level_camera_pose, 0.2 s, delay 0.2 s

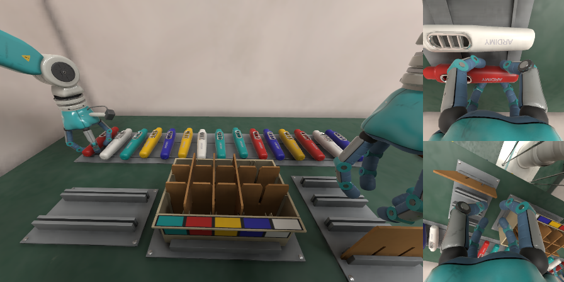R 208 161 119, 2 99 -12, -92 6 38, 32, tips 0 -22 123, 23 0 123, 0 23 123, -23 0 123. L -360 273 380, 0 100 0, 69 0 -73, 35, tips 0 23 122, 27 0 122, 0 -25 123, -23 0 122. Base. Head 0 34. Camera 295, 0 56 83, 100 0 0
R552540280502599488408506538032t500500500i500500500m500500500r500500500 L410568345500600500569500427035t500500500i500500500m500500500r500500500 B500500500 E500500

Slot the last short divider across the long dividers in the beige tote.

R566541274500599486429509570032 L410568345500600500569500427021t501485493i476501489m506522490r518501491
